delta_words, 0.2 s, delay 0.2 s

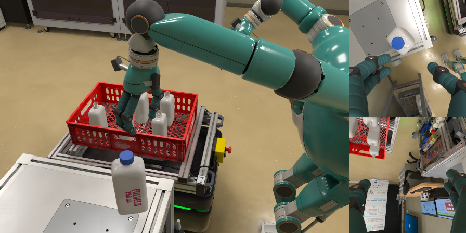R 144 466 969, -71 70 -9, 15 3 -99, 124, tips 0 -71 146, 12 70 147, -12 70 147. L -78 429 544, -11 99 -2, 61 8 79, 60, tips 0 41 145, 12 -35 146, -12 -35 146. Camera 1589, 0 61 79, 100 0 0

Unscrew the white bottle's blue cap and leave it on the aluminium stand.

R left 31 down 33 away 2 tipaway 1 ccw 5 tipleft 10 open 1t500501500i500500501m500500501 L left 14 down 54 near 5 tipnear 1 cw 3 tipleft 1 open 3t500498501i500496500m500496500
